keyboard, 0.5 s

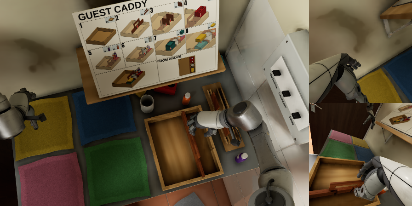R 184 1075 265, -4 99 -14, -95 0 31, 30, tips 15 27 134, 25 74 135, 7 74 135, -11 74 131. L -429 983 324, 0 100 0, 32 0 -95, 104, tips 9 10 133, 25 -112 135, 6 -113 135, -11 -113 131. Base. Camera 2083, 1 94 34, 100 -1 0

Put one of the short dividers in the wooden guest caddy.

R> d11 w9 e20 x1
